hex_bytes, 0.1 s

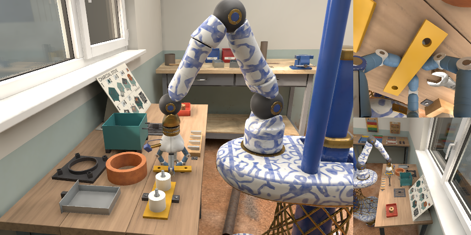R -27 522 831, 0 100 0, 4 0 100, 33, tips 0 -28 132, 18 13 130, -19 13 130. Base. Camera 523, -1 36 93, 100 2 0

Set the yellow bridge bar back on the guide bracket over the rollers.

8007FF7B8800800800DF6800800800800800800800800800800800800
